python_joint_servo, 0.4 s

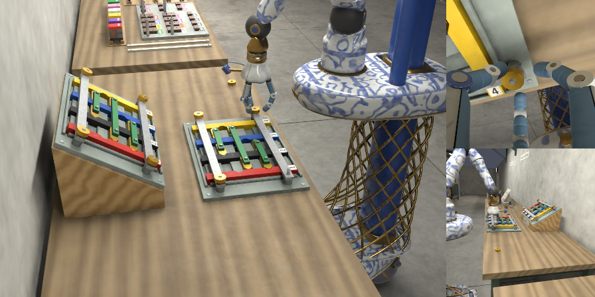R joints -57 30 -46 134 48 31 111, 376 97 57, 2 2 -100, -75 -66 -3, 42, tips 0 -27 147, 23 14 147, -29 16 147. Torso joints 584. Base. Camera 741 1559 784, -15 -85 -51, -98 18 0
arm.servo_j([-0.988, 0.532, -0.796, 2.343, 0.833, 0.537, 1.934])
arm.gripper.move(0.042)
arm.move_thumb(0.000, -0.027, 0.147)
arm.move_index(0.023, 0.014, 0.147)
arm.move_middle(-0.029, 0.016, 0.147)
torso.move(0.584)
base.move(0.000, 0.000, 0.000)

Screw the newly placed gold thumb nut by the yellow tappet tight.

arm.servo_j([-0.814, 0.461, -0.574, 2.340, 0.616, 0.456, 1.230])
arm.gripper.move(0.031)
arm.move_thumb(0.000, -0.027, 0.146)
arm.move_index(0.016, 0.009, 0.147)
arm.move_middle(-0.021, 0.012, 0.147)
